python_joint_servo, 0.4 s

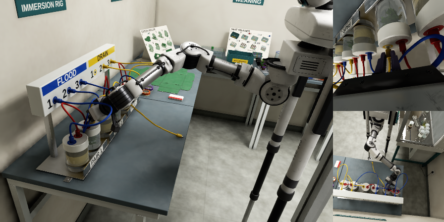R joints 9 104 -109 80 58 -83 100, 915 203 164, 68 -35 -65, 42 91 -6, 14. Torso joints 688. Camera 484 960 668, 16 -86 -48, -97 -22 8
arm.servo_j([0.164, 1.817, -1.902, 1.404, 1.007, -1.441, 1.747])
arm.gripper.move(0.014)
torso.move(0.688)

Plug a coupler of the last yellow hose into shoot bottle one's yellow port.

arm.servo_j([0.155, 1.766, -1.908, 1.347, 1.036, -1.405, 1.712])
arm.gripper.move(0.000)
torso.move(0.687)
